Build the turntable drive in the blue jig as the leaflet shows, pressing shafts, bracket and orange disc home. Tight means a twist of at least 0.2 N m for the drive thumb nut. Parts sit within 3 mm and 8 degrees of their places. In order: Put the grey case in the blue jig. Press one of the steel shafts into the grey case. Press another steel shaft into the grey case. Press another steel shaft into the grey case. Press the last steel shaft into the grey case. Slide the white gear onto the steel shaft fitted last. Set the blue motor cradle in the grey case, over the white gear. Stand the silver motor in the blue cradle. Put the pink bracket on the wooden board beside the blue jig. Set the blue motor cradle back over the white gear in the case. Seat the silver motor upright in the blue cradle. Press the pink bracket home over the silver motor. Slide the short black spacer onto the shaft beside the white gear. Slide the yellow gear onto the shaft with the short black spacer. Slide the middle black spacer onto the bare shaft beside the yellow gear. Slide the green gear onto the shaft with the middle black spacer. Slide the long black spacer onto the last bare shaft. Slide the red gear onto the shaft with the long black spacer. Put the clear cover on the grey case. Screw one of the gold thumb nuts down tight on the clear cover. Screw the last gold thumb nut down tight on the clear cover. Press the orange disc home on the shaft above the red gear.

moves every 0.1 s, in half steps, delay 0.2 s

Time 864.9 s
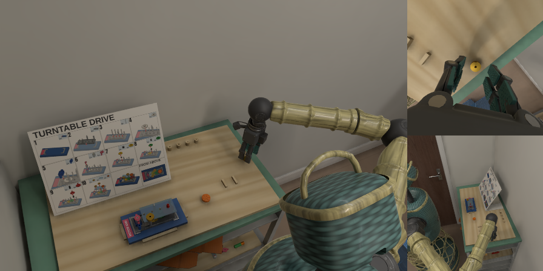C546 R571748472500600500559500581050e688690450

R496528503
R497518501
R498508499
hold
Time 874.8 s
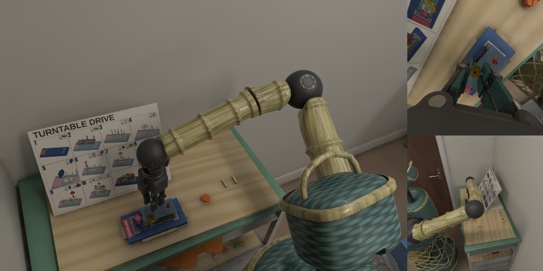C546 R483736404500600500572500430022e590648448

hold
hold
R500500500500500500510
R500500500500500500509
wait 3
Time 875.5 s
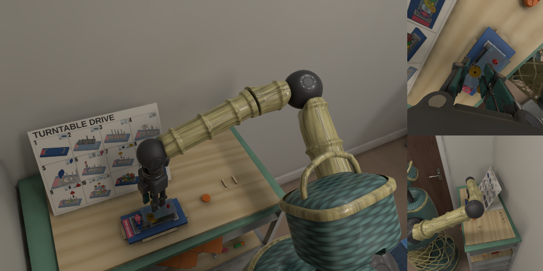C546 R483736404500600500572500430032e590648448

hold
R498500499
R498500499500468500500e497514505
R498500499500424500500e500536518
R500500500500398500500e499546522
R500498500500390500500e500544521
R498500499500392500500e500542518
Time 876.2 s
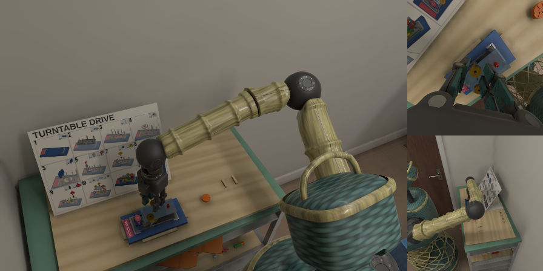C546 R482736404500600500595500469032e590654451

R498500499500394500500e500542518
R500500500500396500500e499540515
R500500500500394500500e500538513
R501500498500394500500e498538512
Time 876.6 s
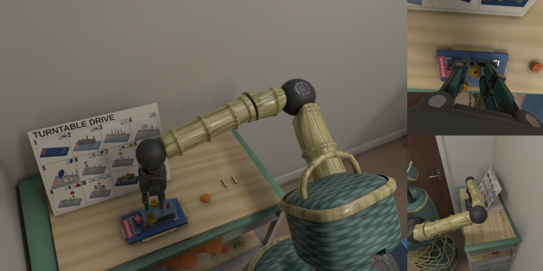C546 R482735405500600500589500546032e590663455

R500500500500396500500
R500500500500396500500e499534511
R500500500500394500500e499536511
R498500499500396500500e497536510
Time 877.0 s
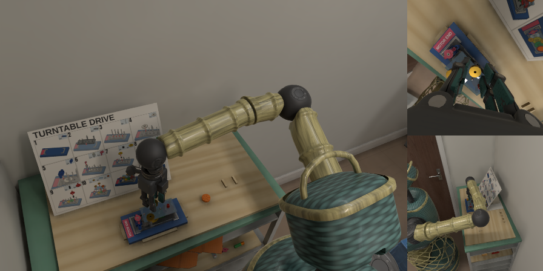C546 R482736405500600500540500592032e590670457

R498500499500396500500
R501500498500396500500e499528506
R500500500500396500500e501530507
R500500500499396502500e499532506
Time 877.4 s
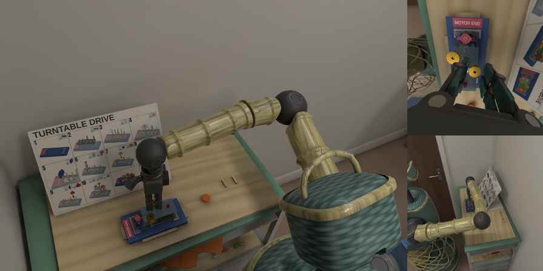C546 R482736404500600500464500593032e589676458

R500500500500396500500e497528505
R501500498500394500500e497526505
R500500500500394500500e494526503
R500500500500396500500e498522504
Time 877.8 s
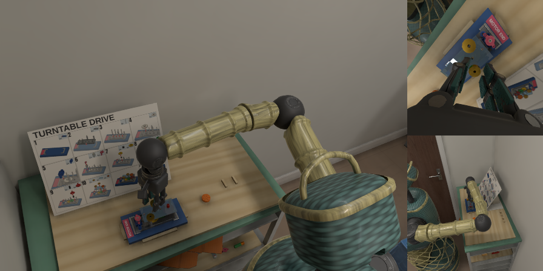C546 R483735404500600500409500542032e589683460

R498500499500396500500e496522503
R500500500502396501500e495524502
R500500500500396500500
R501500498500394500500e501518503
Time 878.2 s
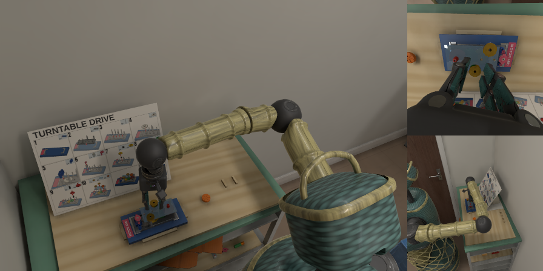C546 R483736405500600500410500457032e588688460

R501498498500396500500e495526502
R500500500500396500500
R498500499500394500500e499514502
R500500500500394500500e499520502
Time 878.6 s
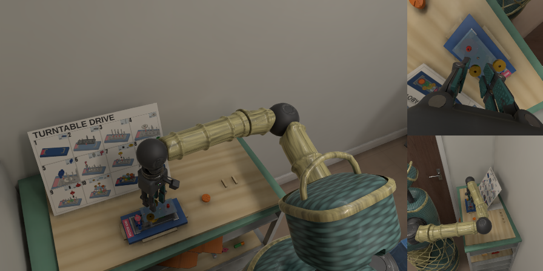C546 R483735404500600500456500410032e587691461

R500500500500418500500
R500500500500460500500
hold
hold
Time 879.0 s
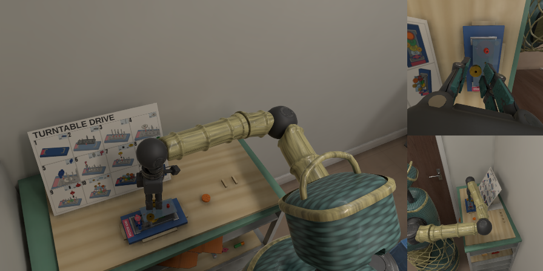C546 R483736405500600500521500402032e587694461

hold
hold
R500500500500502500482e502506501
Re502506501
hold
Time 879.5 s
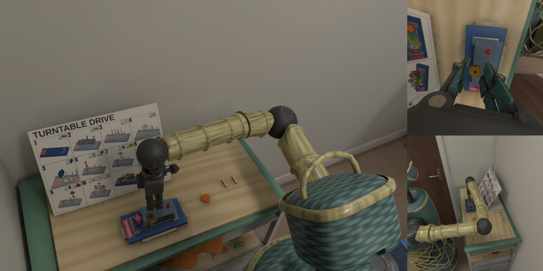C546 R483736404500600500521500402027e587694461

hold
R498500499500506500500
R498500499500542500500e502494501
R498500499500582500500e500492500
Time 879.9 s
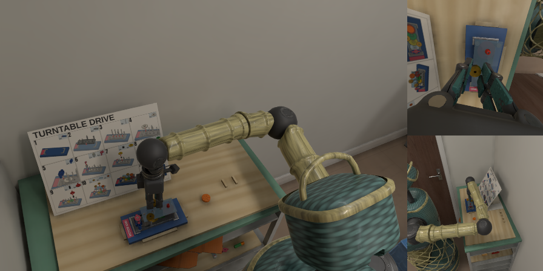C546 R483736405500600500519500402022e587694461

R500500500500600500500e504484500
R500500500500604500500e503484499
R500500500500604500500e503486499
R498500499500606500500e503482499
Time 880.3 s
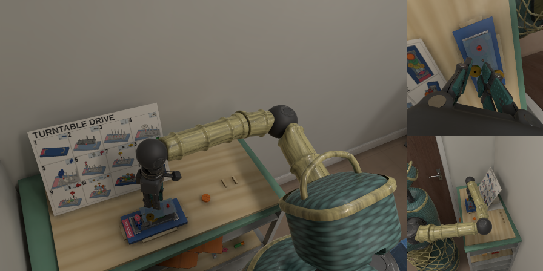C546 R483736405500600500454500411022e587691461

R498500499500606500500e505476498
R500500500500604500500e505478498
R500500500500604500500e505480498
R500500500500604500500e504478497
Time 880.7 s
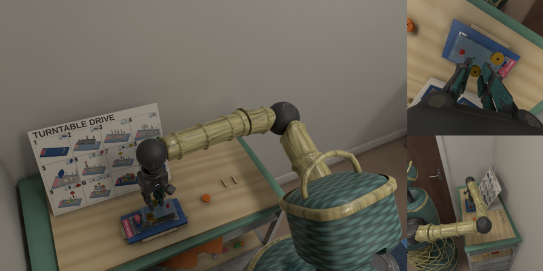C546 R482736404500600500408500460022e588687460

R500500500500604500500e504478497
R500500500500604500500e504478497
R500500500500604500500e506472497
R500500500500606500500e503472495
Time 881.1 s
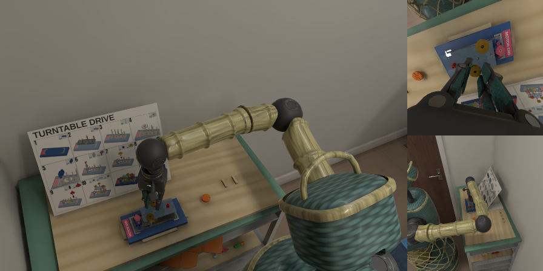C546 R482736405500600500410500544022e589682460

R500500500500606500500e503474495
R500500500500604500500e503474495
R500500500500606500500e501474494
R498500499500604500500
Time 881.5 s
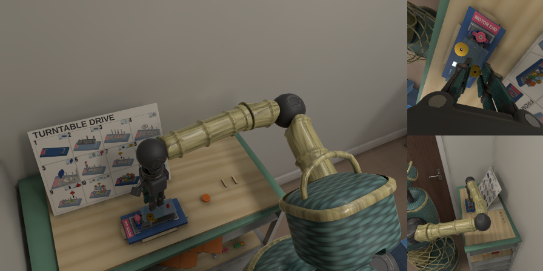C546 R482736404500600500467500594022e589676458

R498500499500604500500e502468492
R498500499500606500500e502472492
R500500500500606500500e502472492
R500502500500604500500
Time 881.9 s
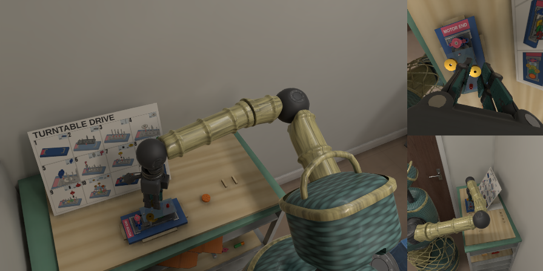C546 R482736404500600500534500594022e590670457

R500502500500604500500e502462488
R500502500500604500500e500464487
R500502500500604500500e500466487
R500502500500606500500e500460484
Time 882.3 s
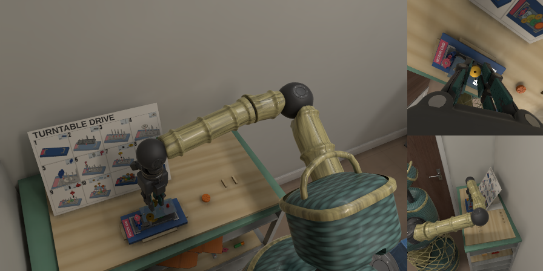C546 R482736404500600500590500543022e590662454

R498502499500608500500e498460483
R498502499500610500500e499458481
R500502500500608500500e498456478
R500502500500574500500
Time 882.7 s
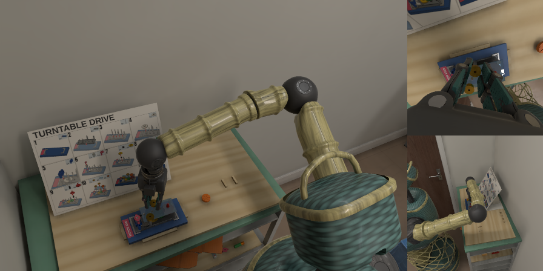C546 R482736404500600500594500466022e590653451

R500502500500530500500
hold
hold
R500502500500500500510
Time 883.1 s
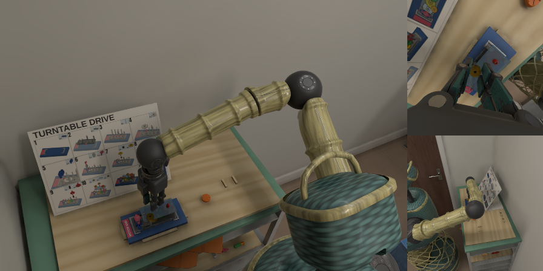C546 R482736404500600500571500430022e590648448

R500502500500500500509
hold
hold
R500500500500482500500e499512506
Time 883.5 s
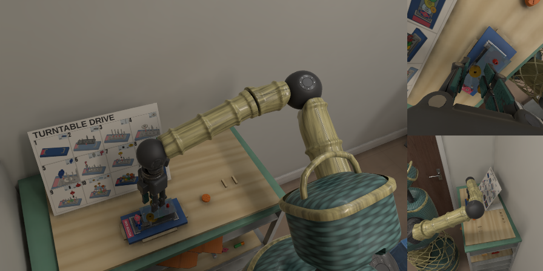C546 R482736404500600500571500430032e590649448

R500500500500440500500e500528513
R500500500500406500500e500540518
R500500500500392500500e499548520
R499500497500390500500e499548520
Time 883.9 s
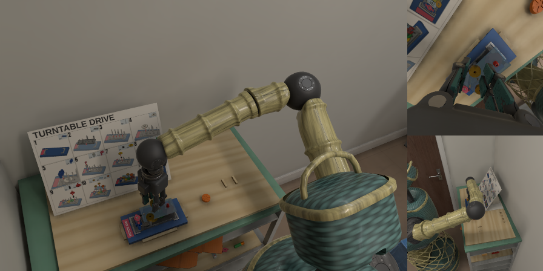C546 R482736405500600500592500462032e590654451

R498500499500392500500e498542517
R500500500500396500500e499538515
R500500500500396500500e498536512
R500500500500396500500e498538512
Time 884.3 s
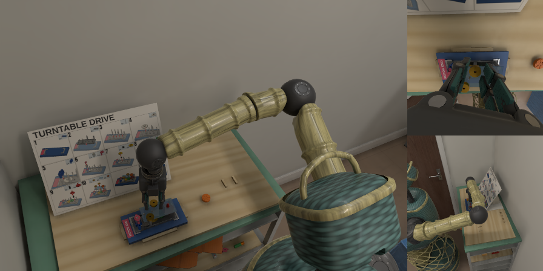C546 R482736404500600500595500531032e590663455

R500500500502396501500e499536511
R500500500500396500500e497534510
R501500498500396500500e498530508
R498500499500394500500e498530508
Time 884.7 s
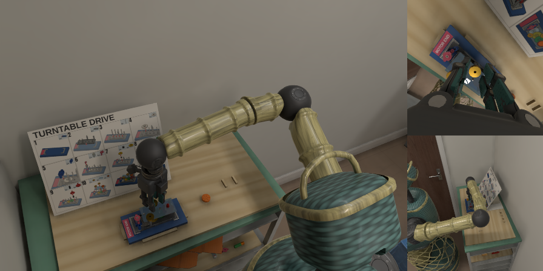C546 R482736405500600500547500588032e590671457

R500500500500394500500e496532507
R500498500500396500500e496530507
R500500500502396501500e499526506
R499500497500396500500e497526505
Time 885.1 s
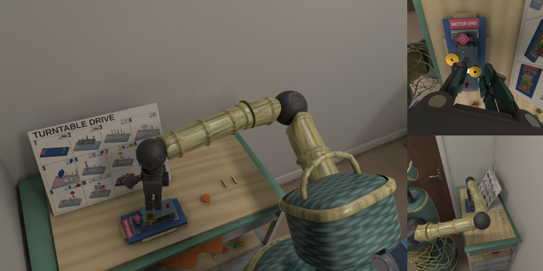C546 R482736405500600500471500596032e589677459

R501500498500396500500e497530505
R500500500500396500500
R500500500500396500500e500522504
R500500500500396500500e498524504
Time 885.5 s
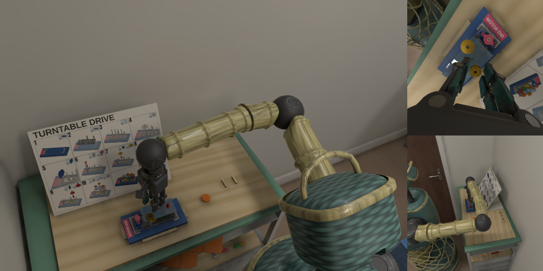C546 R483736405500600500408500540032e589683460

R500500500500396500500e498526504
R500500500500396500500e498522504
R498500499500396500500e498520504
R498500499500394500500e496522503
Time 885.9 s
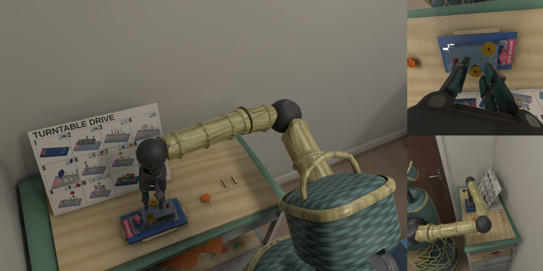C546 R483736405500600500406500465032e588688460

R501500498500396500500e495524502
R501500498500396500500e501518503
R500500500499396502500e497518501
R500500500500394500500e499518502
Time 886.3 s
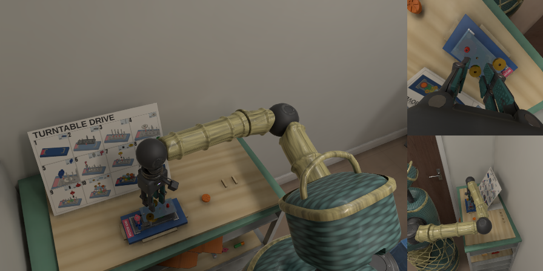C546 R483736405501600500449500414032e587692461

R500498500502404501500e497514501
R499500497502444501500
R498500499500480500500
hold
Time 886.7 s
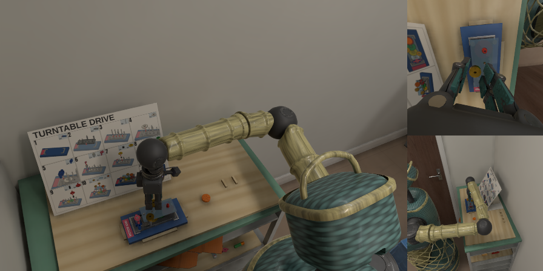C546 R483736405500600500518500402032e587695461

R500500500
R500498500500500500482
hold
R500500500
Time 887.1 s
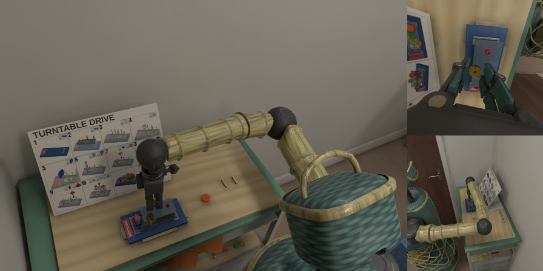C546 R483736405500600500522500402031e587695461

hold
R500500500500510500500
R500500500500548500500e500498500
R500502500500586500500
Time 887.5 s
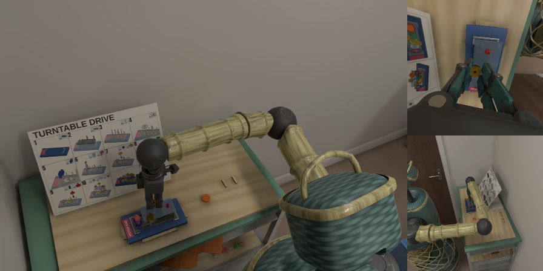C546 R483736405500600500519500402022e587695461

R500502500500602500500e503486499
R500502500500604500500e501488498
R500502500500604500500e501486498
R500502500500606500500e507478499
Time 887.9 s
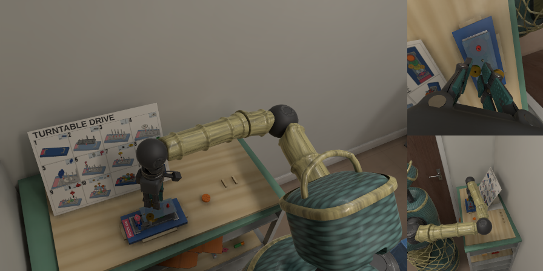C546 R483736405500600500461500408022e587692461

R500502500500606500500e504476497
R500502500500604500500e505478498
R500502500500604500500e501484498
R500502500500606500500e505480498
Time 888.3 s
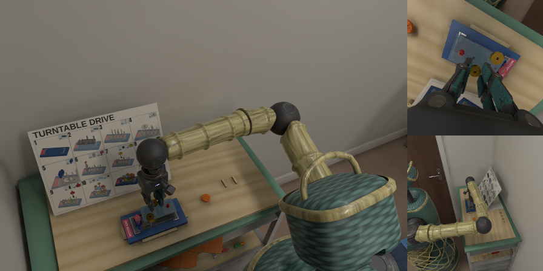C546 R482736405500600500408500462022e588687460

R500502500500604500500e504478497
R500502500500604500500e504478497
R500502500500606500500e502476496
R500502500500606500500e503472495
